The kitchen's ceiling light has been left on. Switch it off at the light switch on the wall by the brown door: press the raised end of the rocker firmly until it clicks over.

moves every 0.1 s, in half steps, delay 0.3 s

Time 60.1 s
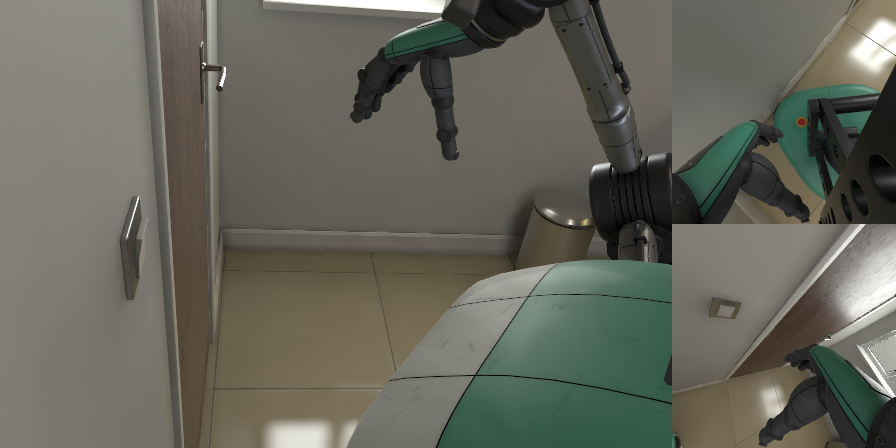C534 R525578411500600500423501564096t515488623i521606624m504606625r487607622l472604602e596594413 L514767265569572501571433477096t515513623i521394624m504394625r487393622l472395602e535659208

hold
Rt507504501i500503499m500501500
Rt537527501i501509496m500509499r500504499
Rt558557487i503525486m500522495r499513495l497504497
Rt550581467i505530479m500538482r497528485l494509493
Rt509587453i505527478m500535479r496531480l490516486
Rt485561464i503516485m501519487r496521484l491516485
Rt480531482i501505494m501506494l494508492
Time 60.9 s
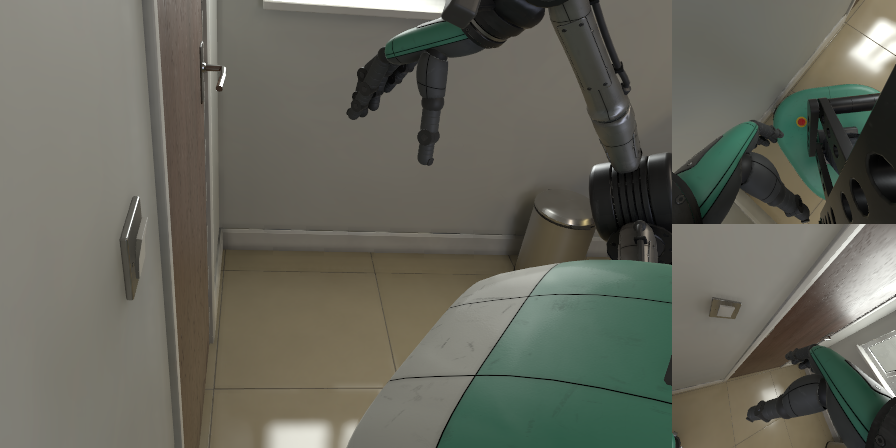C534 R525578411500600500423501564089t553513623i522615620m504617624r487612620l471605602e596594413 L514767265569572501571433477096t515513623i521394624m504394625r487393622l472395602e535659208

Rt488510496i501503497m500499501
Rt493498506i501492507m500470518r501488510l499499501
Rt491489513i502481515m500415512r504440521l503474513
Rt485483516i502475518m501396469r507402492l512433505
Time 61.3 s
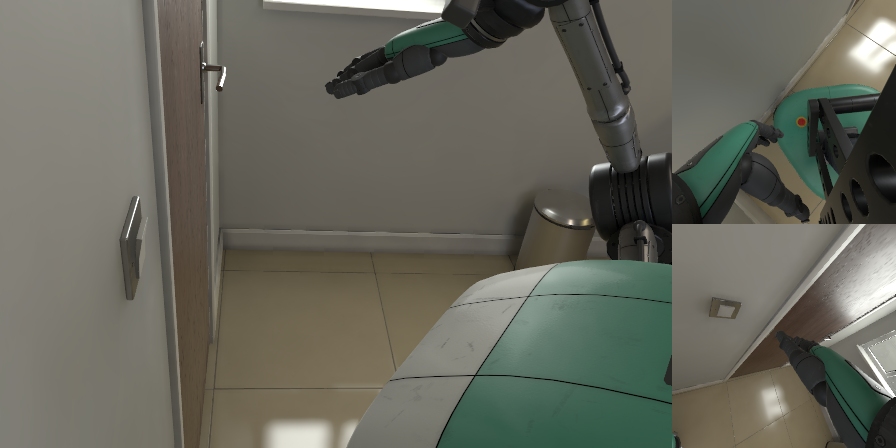C534 R525578411500600500423501564031t563599576i527641600m505650606r483642601l462619590e596594413 L514767265569572501571433477096t515513623i521394624m504394625r487393622l472395602e535659208

Rt478482511m501428441r506414450l516423471
Rt482488507i501490505m501476450r505458440l511451450
Rt491493502i500493503l506487462
Rt497497500m500500494r500501489l502501485
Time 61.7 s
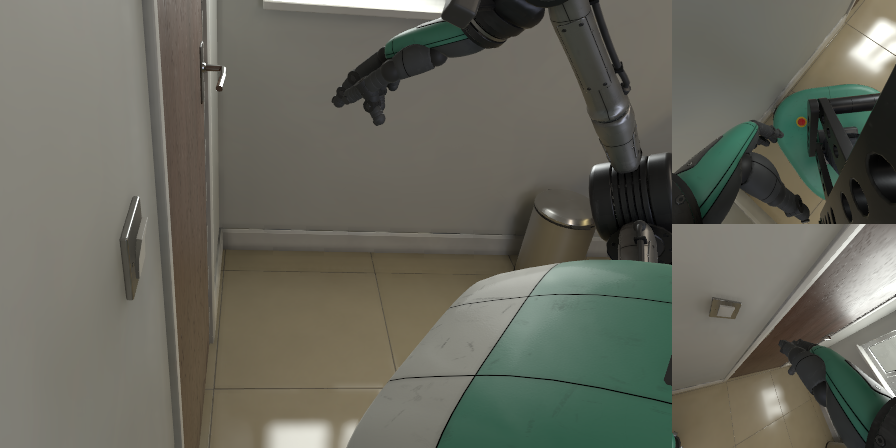C534 R525578411500600500423501564000t553594586i528628612m504587625r485602621l464602602e596594413 L514767265569572501571433477096t515513623i521394624m504394625r487393622l472395602e535659208

Rt500498500r500501497l501501495
R493518497500498507500t500499500
R483546492499496517500t499499500
R472572487499492527500t500500499
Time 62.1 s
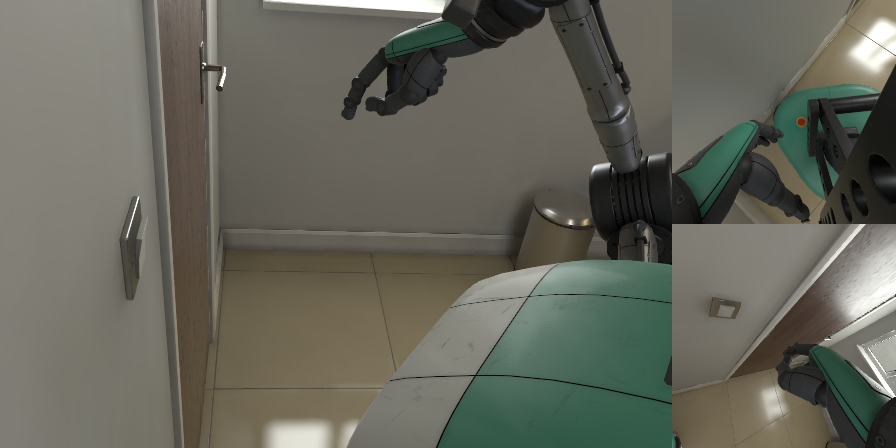C534 R525578411500600500423501564000t533579595i529612620m506540566r490537561l478537558e596594413 L514767265569572501571433477096t515513623i521394624m504394625r487393622l472395602e535659208

R464588485496490534500
R460590483496490538500
R459588484497490540500
R455580486497488540500
